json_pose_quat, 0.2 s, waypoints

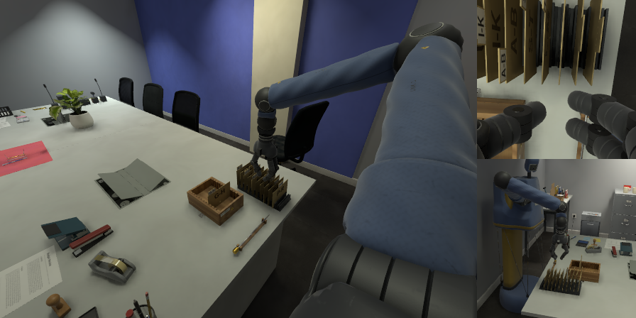R 574 -679 952, -1 0 -100, -100 -9 1, 20, tips 0 -22 177, 15 21 178, -15 21 178. Base. Head -44 31. Camera 118 -72 1489, 61 -60 -52, -70 -72 0
{"arm": {"position": [0.574, -0.679, 0.952], "rotation": [0.003, 0.739, -0.673, -0.006], "gripper": 0.020, "thumb": [0.000, -0.022, 0.177], "index": [0.015, 0.021, 0.178], "middle": [-0.015, 0.021, 0.178]}, "base": [0.000, 0.000, 0.000], "head": [-0.773, 0.536]}

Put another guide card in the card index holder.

{"arm": {"position": [0.547, -0.724, 0.952], "rotation": [0.004, 0.739, -0.673, -0.003], "gripper": 0.021}, "head": [-0.772, 0.536]}
